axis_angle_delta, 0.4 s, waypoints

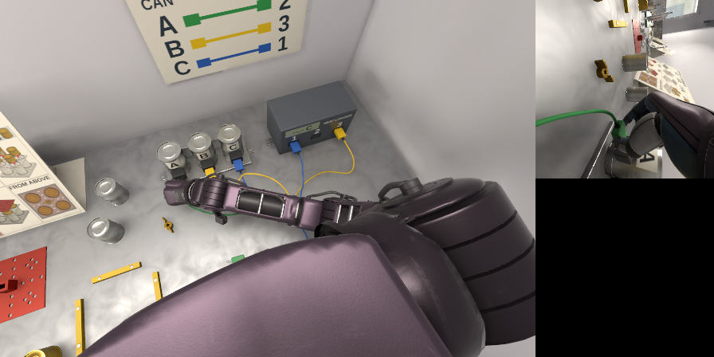R 439 75 55, 64 -7 -76, 14 99 3, 9, tips 12 24 104, 13 55 105, 5 37 53, -9 35 47, -18 35 43. Base. Head -26 65. Camera 105 -28 675, 38 -18 -91, -43 -90 0

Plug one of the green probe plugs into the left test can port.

position: 1.4 -0.2 0.1; rotation: 0.09 0.00 1.00 1.3; gripper: 0.0; thumb: 0.5 3.6 -1.9; index: 0.8 -3.6 -2.2; middle: 0.0 0.0 0.0; ring: 0.0 0.0 0.0; little: 0.0 0.0 0.0
base: 0.0 0.0 0.0
